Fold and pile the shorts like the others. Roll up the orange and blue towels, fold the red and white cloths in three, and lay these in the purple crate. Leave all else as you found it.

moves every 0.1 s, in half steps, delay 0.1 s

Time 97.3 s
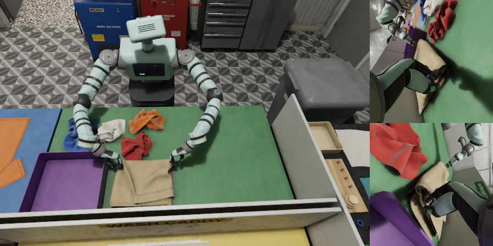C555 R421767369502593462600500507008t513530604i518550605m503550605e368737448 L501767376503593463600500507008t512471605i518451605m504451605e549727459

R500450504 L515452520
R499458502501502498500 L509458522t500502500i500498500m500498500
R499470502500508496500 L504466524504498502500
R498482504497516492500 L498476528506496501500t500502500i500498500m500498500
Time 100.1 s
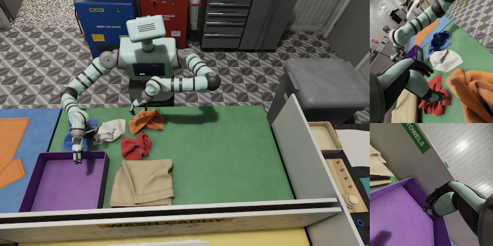C555 R382750367495586449509449414008t513530604i518550605m503550605e342745468 L444745443501600498593500537056t512495605i518426605m503426605e541697457

R454496498496528489500 L471496524502498501500
R454496498496526489500
R456496499498524490500
R458494500498522490500
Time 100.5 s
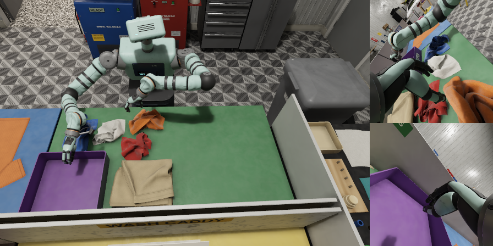C555 R371750366492585448487448416008t513530604i518550605m503550605e342748470 L439745447500600500592500538060t512497605i518425605m503425605e534695455

R458496500497520492500
R461496499497520492500
R465496499497518492500
R471496500498516495500e501498498
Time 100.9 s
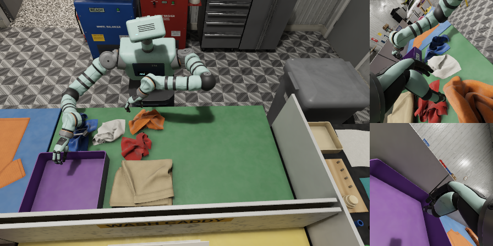C555 R362750365490585448471448420008t513530604i518550605m503550605e342749470 L439745447500600500592500538060t512497605i518425605m503425605e534695455

R484496501
hold
R501496503
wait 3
R503494504 L503498504
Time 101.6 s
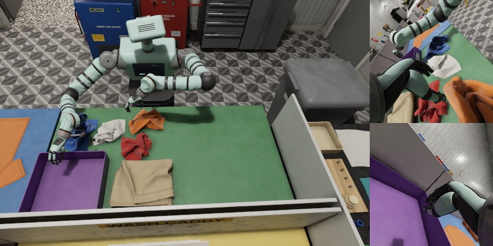C555 R358750365489585448466448422008t513530604i518550605m503550605e341749471 L439745447500600500592500538060t512497605i518425605m503425605e534695455

R505494504
L504498502
hold
hold
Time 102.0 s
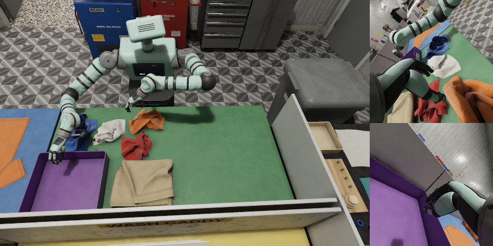C555 R359750365489585448466448422008t513530604i518550605m503550605e341749471 L439745447500600500592500538060t512497605i518425605m503425605e535696455

hold
B500503502
B501513509
B502526519
L514496502 B503539528
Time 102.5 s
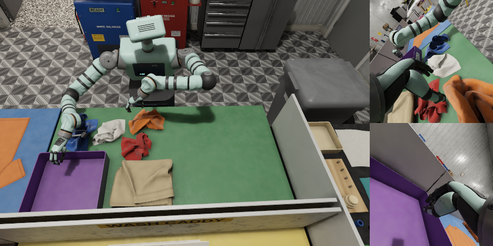C555 R361751364490585448466448421008t513530604i518550605m503550605e344749469 L441745447501600500592499539060t512497605i518425605m503425605e538696456

B504549536
R510492502 B504556541
B504560543
B504560543
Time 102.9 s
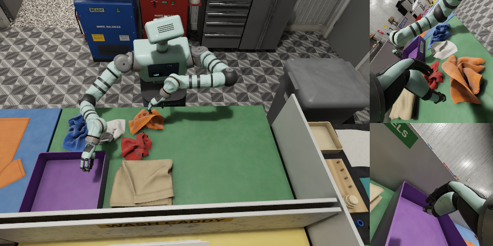C555 R403750356495585447475448418008t513530604i518550605m503550605e374749459 L474745447500600500587500549060t512497605i518425605m503425605e568696466

B503556541
B503549537
B503540530
B502528521
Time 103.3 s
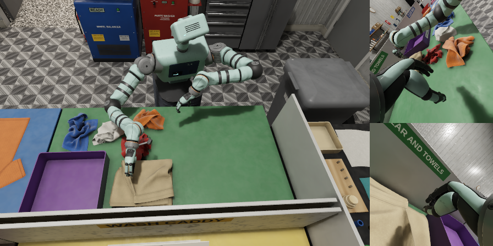C555 R452750352501585447485448416008t513530604i518550605m503550605e409749451 L511745451500600500581500559060t512497605i518425605m503425605e601695482

B501515510
hold
hold
hold
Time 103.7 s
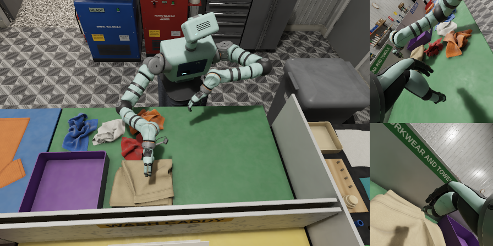C555 R468750353503585447489448415008t513530604i518550605m503550605e421749449 L523745454500600500578500562060t512497605i518425605m503425605e611695488

hold
hold
hold
Re488474497
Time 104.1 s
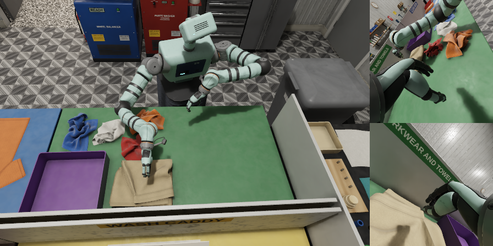C555 R466750352504585447488448415008t513530604i518550605m503550605e421749449 L521745453500600500578500562060t512497605i518425605m503425605e611695488

Re477448493
Re477440493
Re481442493
Re487448494
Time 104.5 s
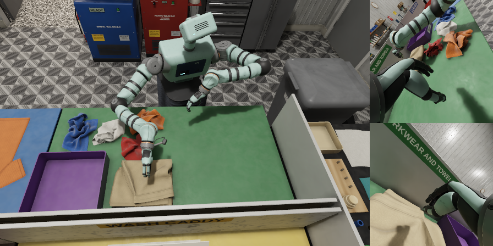C555 R466750352503585447488448416008t513530604i518550605m503550605e416740448 L521745453500600500578500562060t512497605i518425605m503425605e611695488

hold
hold
hold
R511502494
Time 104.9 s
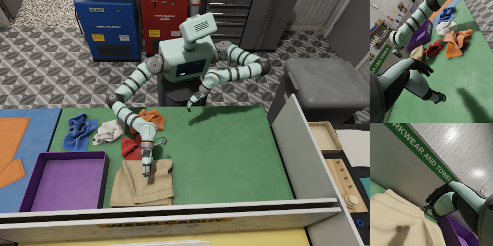C555 R467750352503585447488448415008t513530604i518550605m503550605e414733448 L522745453500600500578500562060t512497605i518425605m503425605e611696488

R525510485
R534514480
R536518479
R536524479
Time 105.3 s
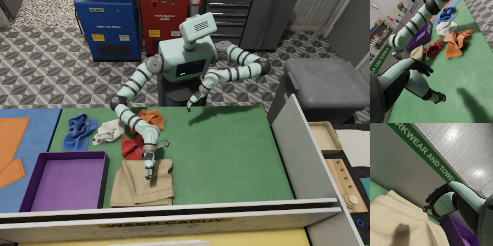C555 R471752349504585447488448415008t513530604i518550605m503550605e419736445 L521745453500600500578500562060t512497605i518425605m503425605e611696488

R534528480
R528532482
R524534487e534514489
R516536494
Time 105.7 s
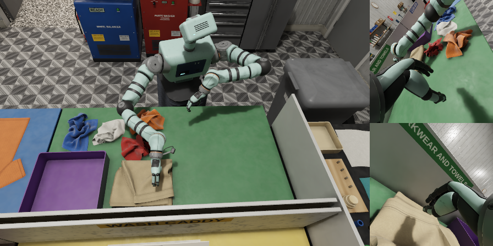C555 R478760344503585448488448415008t513530604i518550605m503550605e428740442 L521745453500600500578500562060t512497605i518425605m503425605e611695488

R507536499
R504536502
R501534503
R501532503
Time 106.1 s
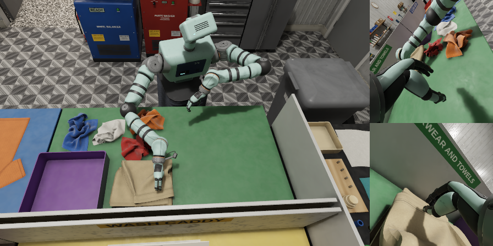C555 R480768343503585447488448415008t513530604i518550605m503550605e431744442 L521745454500600500578500562060t512497605i518425605m503425605e611695488

R501526503
R501514503
hold
Rt499498501
